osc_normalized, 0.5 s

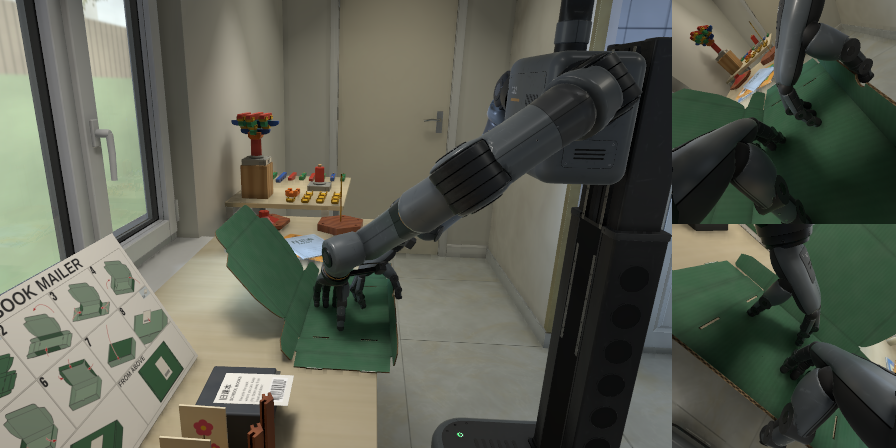R 408 -35 730, -25 1 -97, 97 3 -25, 75, tips 17 1 123, 28 92 125, 6 93 124, -17 93 121. L 516 35 718, 3 1 -100, -27 96 0, 96, tips 17 11 122, 29 -104 124, 6 -106 125, -18 -105 121. Base. Camera 466 1025 1242, 5 -96 -29, -100 -6 1

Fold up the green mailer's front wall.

[0.000, 0.000, 0.000, 0.000, 0.000, 0.000, -0.56, 0.002, 0.008, -0.002, 0.000, 0.000, 0.000, 0.000, 0.000, 0.000, 0.000, 0.000, 0.000, 0.006, -0.019, 0.042, 0.000, -0.001, 0.008, -0.76, 0.000, 0.000, 0.000, 0.000, 0.000, 0.000, 0.000, 0.008, -0.002, 0.000, 0.000, 0.000, 0.000, 0.000, 0.000]
